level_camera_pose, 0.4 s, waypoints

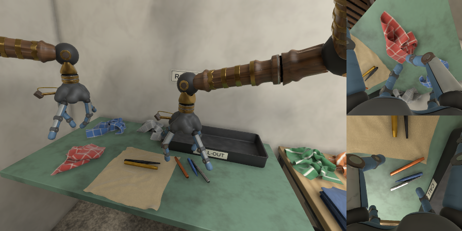R 61 397 612, 0 100 0, 80 0 60, 119, tips 0 -75 179, 146 0 158, 0 63 179, -146 0 158. L -393 327 676, 0 100 0, -100 0 8, 18, tips 0 19 179, 146 0 158, 0 -19 179, -143 0 160. Base. Camera 485, 2 36 93, 100 -6 0
R515599403500600500580500560119t500500500i500500500m500500500r500500500 L402582419500600500400500508018t500500500i500500500m500500500r500500500 B500500500

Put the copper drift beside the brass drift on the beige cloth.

R515600403500600500580500560086t500517500m500481498 Lt500499499r497500497
